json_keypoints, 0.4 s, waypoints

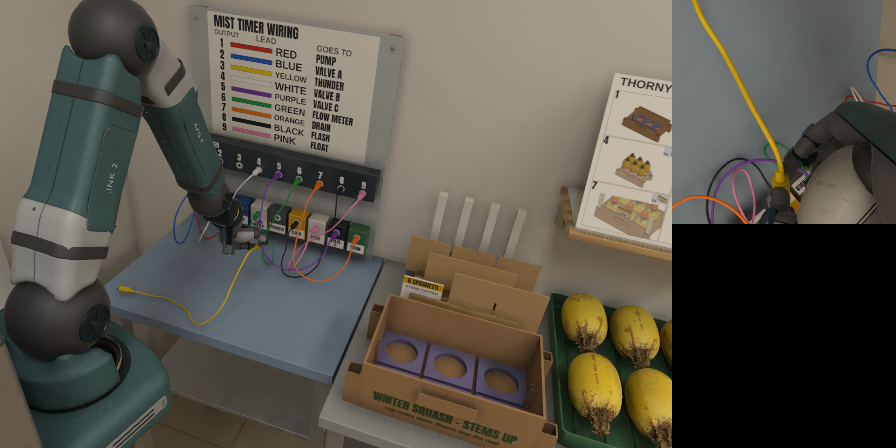R 549 58 148, 71 -46 -53, 10 81 -58, 2, tips 18 34 106, 19 58 108, 6 45 62. Camera -190 -500 779, 76 39 -52, 50 -86 9
{"arm": {"points": [463.6, 113.0, 211.4, 548.2, 48.9, 154.3, 550.3, 66.8, 141.6], "thumb": [17.6, 34.3, 106.5], "index": [19.4, 57.9, 108.2], "middle": [6.2, 44.8, 62.4]}}

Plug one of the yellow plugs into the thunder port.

{"arm": {"points": [504.6, 162.0, 216.6, 599.3, 112.4, 161.3, 597.3, 127.2, 148.1], "thumb": [20.1, 53.1, 94.4], "index": [21.6, 41.1, 97.7], "middle": [6.2, 44.8, 62.3]}}
